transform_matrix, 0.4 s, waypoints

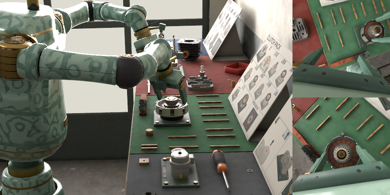R 522 89 931, 22 37 -90, 85 -52 -1, 90. L 470 287 994, 36 -21 -91, -50 -86 0, 110. Base. Camera 470 -1547 1499, -2 95 -33, 100 1 -3
right matrix: 0.473 0.853 0.221 0.522 0.768 -0.522 0.372 0.089 0.432 -0.007 -0.902 0.931; gripper: 0.090
left matrix: 0.785 -0.502 0.363 0.470 -0.455 -0.865 -0.213 0.287 0.421 0.002 -0.907 0.994; gripper: 0.110
base: 0.000 0.000 0.000

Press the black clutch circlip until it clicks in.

right matrix: 0.473 0.853 0.221 0.522 0.767 -0.522 0.372 0.089 0.433 -0.006 -0.901 0.923
